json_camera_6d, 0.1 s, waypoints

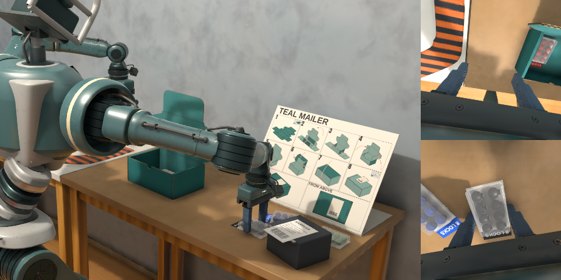R 122 232 1469, -4 95 31, -69 20 -69, 53. L -312 -93 1829, -3 95 31, 73 23 -64, 76. Base. Camera 684, 4 -95 -31
{"right": {"position": [0.122, 0.232, 1.469], "rotation": [0.719, 0.238, -0.653, -0.694, 0.196, -0.693], "gripper": 0.053}, "left": {"position": [-0.312, -0.093, 1.829], "rotation": [0.679, -0.206, 0.704, 0.734, 0.230, -0.639], "gripper": 0.076}, "base": [0.000, 0.000, 0.000]}

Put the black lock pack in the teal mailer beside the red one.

{"right": {"position": [0.121, 0.232, 1.469], "rotation": [0.718, 0.241, -0.653, -0.695, 0.195, -0.692], "gripper": 0.052}, "left": {"position": [-0.312, -0.093, 1.829], "rotation": [0.679, -0.206, 0.704, 0.733, 0.230, -0.640], "gripper": 0.076}, "base": [0.000, 0.000, 0.000]}
